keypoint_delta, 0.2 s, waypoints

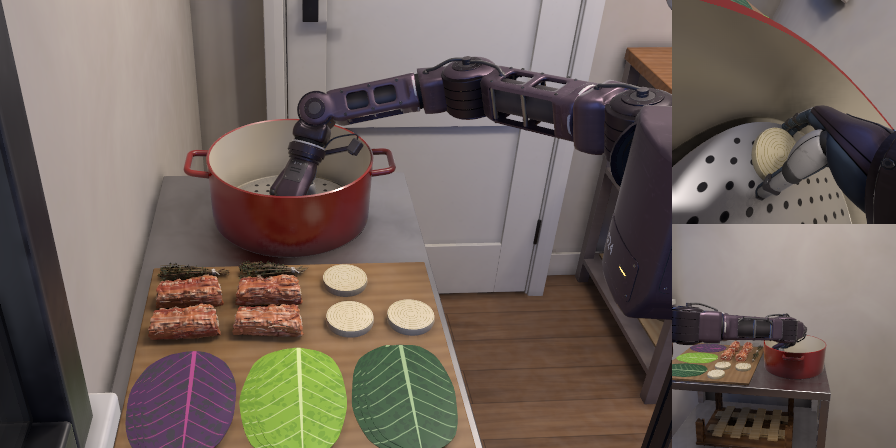R -51 737 1120, 0 100 0, -44 0 -90, 79, tips 13 -6 104, 20 85 105, 5 84 105, -9 34 55, -18 33 49. Base. Camera 763, 1 55 84, 100 -2 0

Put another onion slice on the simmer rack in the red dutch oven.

R500467500498501496502501504t500500500i500500500m500500500r500500500l500500500 B500500500
